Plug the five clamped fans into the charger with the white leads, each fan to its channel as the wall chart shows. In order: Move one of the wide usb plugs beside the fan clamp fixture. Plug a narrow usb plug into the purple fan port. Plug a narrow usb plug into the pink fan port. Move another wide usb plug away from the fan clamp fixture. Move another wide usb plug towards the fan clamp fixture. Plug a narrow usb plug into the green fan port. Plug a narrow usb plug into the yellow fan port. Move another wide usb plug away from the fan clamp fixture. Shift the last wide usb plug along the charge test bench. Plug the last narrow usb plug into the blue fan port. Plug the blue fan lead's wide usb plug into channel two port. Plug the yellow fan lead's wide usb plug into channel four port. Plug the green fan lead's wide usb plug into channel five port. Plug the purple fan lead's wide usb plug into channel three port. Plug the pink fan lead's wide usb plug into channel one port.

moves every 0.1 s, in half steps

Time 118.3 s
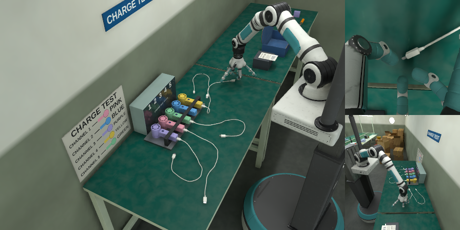C541 R583797676500600499484501599030t500477633i613464629m513518632r487519633l388464629e612663608

hold
hold
hold
hold
R487514500500506500500
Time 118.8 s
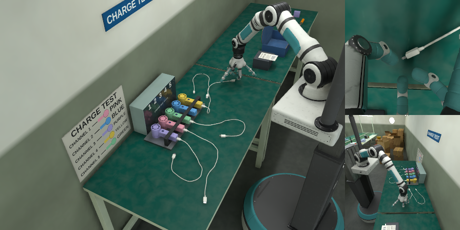C541 R582797676500600500484500599030t500477633i613464629m513518632r487519633l388464629e612663608

R477532501500512500500
R477536501500510500500
R485528500502506501500
R494522498502504501500
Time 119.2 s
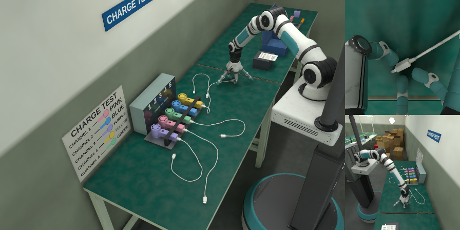C541 R578804676500600500491500600030t500477633i613464629m513518632r487519633l388464629e609670609

R499520497
R500512500
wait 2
Rt500502500m499499500r501498500
Rt500505500m498496500r503496500
